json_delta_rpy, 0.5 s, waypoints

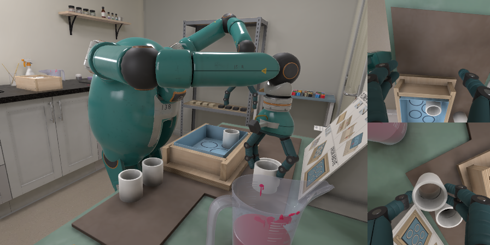R 573 -240 955, 0 0 -100, -91 41 0, 51, tips 0 -34 145, 12 35 146, -12 34 146. L 372 217 1011, 0 0 -100, 100 0 0, 110, tips 0 64 146, 12 -63 147, -12 -63 147. Base. Camera 631 -789 1214, -46 84 -28, 87 48 3

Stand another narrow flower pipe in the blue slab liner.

{"right": {"position": {"x": -47.5, "y": 26.4, "z": 74.8}, "rotation": {"roll": -0.1, "pitch": 0.2, "yaw": 0.0}, "grip": 0.29, "thumb": {"thumb_x": 0.0, "thumb_y": 20.0, "thumb_z": -5.0}, "index": {"index_x": 0.0, "index_y": -17.1, "index_z": -3.0}, "middle": {"middle_x": 0.0, "middle_y": -16.0, "middle_z": -3.0}}, "left": {"position": {"x": -1.1, "y": 0.0, "z": -0.2}, "thumb": {"thumb_x": 0.0, "thumb_y": 0.0, "thumb_z": -0.5}, "index": {"index_x": 0.0, "index_y": -0.5, "index_z": -0.2}, "middle": {"middle_x": 0.0, "middle_y": -0.6, "middle_z": -0.4}}, "base": {"forward": -0.3, "left": -0.1, "turn_left": 0.0}}
